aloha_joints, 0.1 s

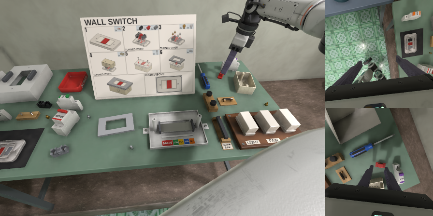R joints 102 59 -116 45 -70 79 -49, 527 -588 53, 10 6 -99, 52 -86 0, 42. L joints 111 74 -90 113 -77 106 -75, 380 359 176, 0 0 -100, 90 -44 0, 128. Torso joints 338. Base. Head -29 48. Camera 139 -39 455, 58 -33 -74, -49 -87 0
[1.929, 1.285, -1.577, 1.965, -1.341, 1.842, -1.313, 1.00, 1.776, 1.035, -2.018, 0.780, -1.215, 1.384, -0.851, 0.33, 0.338, 0.000, 0.000, 0.000, -0.510, 0.838]

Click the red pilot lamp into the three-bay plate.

[1.929, 1.284, -1.577, 1.965, -1.341, 1.842, -1.312, 1.00, 1.776, 1.035, -2.017, 0.780, -1.216, 1.377, -0.859, 0.33, 0.338, 0.000, 0.000, 0.000, -0.507, 0.838]
